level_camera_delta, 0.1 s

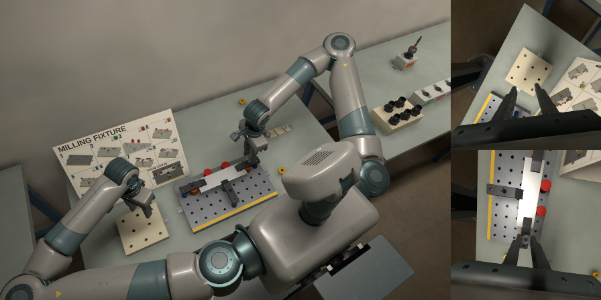R 131 1004 634, 0 100 0, -44 0 90, 25. L -247 979 392, 0 100 0, -91 0 40, 48. Base. Camera 1136, 3 83 55, 100 -4 0

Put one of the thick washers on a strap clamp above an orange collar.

R500507500500500500475 L501500500 B500500500
